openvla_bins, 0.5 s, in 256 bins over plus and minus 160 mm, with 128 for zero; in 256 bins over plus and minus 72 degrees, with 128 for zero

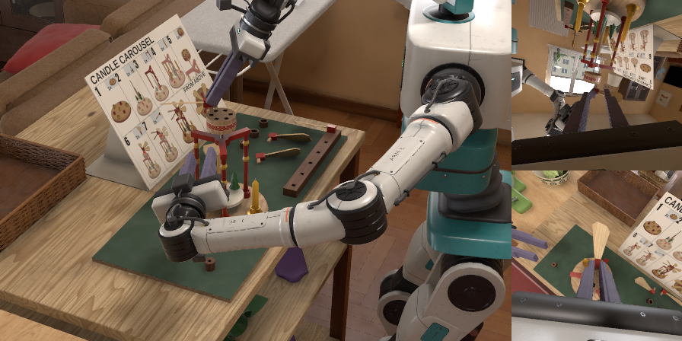R -88 -150 1749, -50 76 42, -10 -53 84, 11. L -104 -24 1643, 9 -54 84, -92 27 27, 32. Base. Camera 1109, 0 -85 -53

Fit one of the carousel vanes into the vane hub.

128 134 132 127 128 129 14 128 128 128 128 128 128 63 128 128 128
